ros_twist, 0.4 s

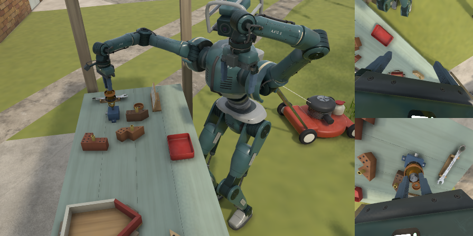R 508 -408 187, 0 0 -100, 0 -100 0, 27. L 355 311 434, 0 0 -100, 0 100 0, 110. Base. Camera 1059 878 919, -50 -65 -57, -77 63 -4

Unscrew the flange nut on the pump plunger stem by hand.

right_twist: {linear: {x: 0.001, y: 0.000, z: 0.001}, angular: {x: 0.01, y: 0.00, z: -2.02}}
right_gripper: {position: 0.026}
left_twist: {linear: {x: 0.000, y: 0.000, z: 0.000}, angular: {x: 0.00, y: 0.00, z: 0.00}}
left_gripper: {position: 0.110}
cmd_vel: {linear: {x: 0.000, y: 0.000}, angular: {z: 0.000}}
